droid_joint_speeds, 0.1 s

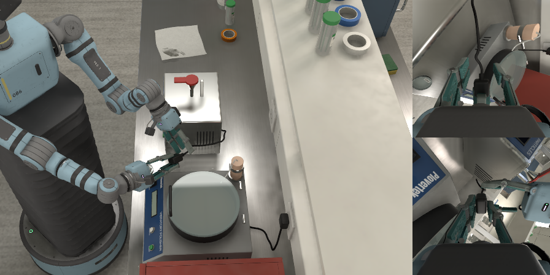R joints 56 -19 27 68 -65 143, 543 177 174, 14 96 -22, -57 26 78, 23. L joints 37 5 106 1 -107 91, 540 250 176, 59 7 -81, 81 1 59, 51. Torso joints 438. Camera 1223 -424 1505, -40 45 -80, 74 68 2

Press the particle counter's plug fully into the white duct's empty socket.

[-0.02, 0.01, 0.04, 0.00, -0.02, 0.02, 1.00, 0.05, -0.38, 0.01, -0.46, -0.10, -0.13, 0.58, 0.000]
